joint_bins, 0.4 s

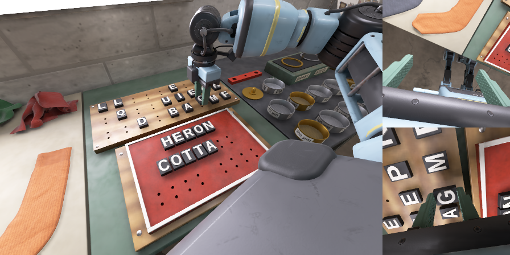R joints 142 58 -103 102 -81 90 -36, 528 -335 854, 0 -1 -100, -98 19 0, 37. L joints 169 43 -83 103 -47 115 -108, 378 210 1134, 0 0 -100, 0 -100 0, 110. Torso joints 272. Base. Head -38 48. Camera 216 -48 1171, 53 -41 -74, -61 -79 0

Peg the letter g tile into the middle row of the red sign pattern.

144 141 128 174 138 134 161 62 128 128 128 128 128 128 128 255 128 128 128 128 128 128
